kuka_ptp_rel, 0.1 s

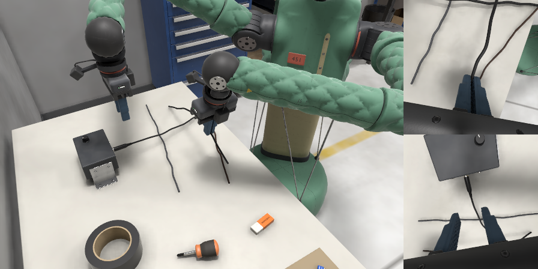R joints -25 126 26 103 120 -79 71, 712 -489 164, 0 0 -100, -71 -71 0, 35. L joints 95 7 -80 91 105 -91 -46, 666 -258 115, -17 -19 -97, -75 66 0, 3. Torso joints 482. Camera 1286 -86 640, -73 -23 -65, -28 96 -2

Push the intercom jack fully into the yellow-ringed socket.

L: PTP_REL {A1 0.34, A2 -0.82, A3 -1.71, A4 -0.03, A5 -1.71, A6 -0.47, A7 0.49}
L: GRIP(0.0)
